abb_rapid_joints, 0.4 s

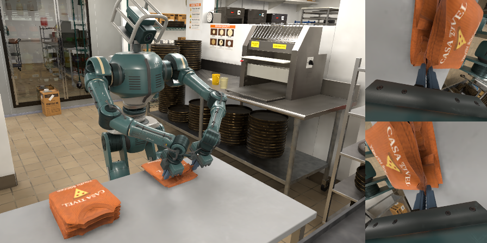R joints 68 10 -90 55 95 -96 -46, 444 -72 51, -50 -2 -87, 87 1 -50, 4. L joints 67 14 -89 60 95 -95 -43, 435 83 48, -50 -1 -86, -86 -2 50, 4. Torso joints 456. Base. Camera 1412 -633 675, -79 52 -32, 55 84 2
T_ROB_R: MoveAbsJ [68.2,10.4,-90.1,55.0,94.9,-96.4,-46.0], vmax, fine, tool0;
T_ROB_R: g_MoveTo 4.0;
T_ROB_L: MoveAbsJ [66.9,14.2,-88.8,59.8,95.0,-95.4,-43.1], vmax, fine, tool0;
T_ROB_L: g_MoveTo 4.4;
Set_torso [455.9];
Set_base [0.0,0.0,0.0];

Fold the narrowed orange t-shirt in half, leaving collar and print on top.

T_ROB_R: MoveAbsJ [67.9,9.6,-90.1,53.3,94.7,-96.2,-47.0], vmax, fine, tool0;
T_ROB_R: g_MoveTo 19.0;
T_ROB_L: MoveAbsJ [66.7,13.5,-88.8,58.0,94.8,-95.3,-44.3], vmax, fine, tool0;
T_ROB_L: g_MoveTo 19.4;
Set_base [-0.2,0.0,0.0];
